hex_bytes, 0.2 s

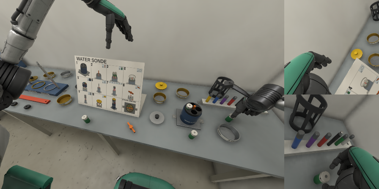R 455 423 271, 0 100 -1, 85 0 53, 22, tips 15 21 124, 15 73 126, 7 44 74, -10 40 66, -21 40 60. L -95 128 439, 0 100 0, -68 0 -74, 96, tips 15 12 123, 21 -106 124, 4 -106 125, -13 -107 122, -28 -104 102. Base. Head 13 38. Camera 490, -2 71 70, 100 3 0

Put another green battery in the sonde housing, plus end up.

80A80089F800800800D1C7FE8258008017BC7F4800800800800800800800800800800800800800800800000800800800800800800800800800800800800800800800800800800800800
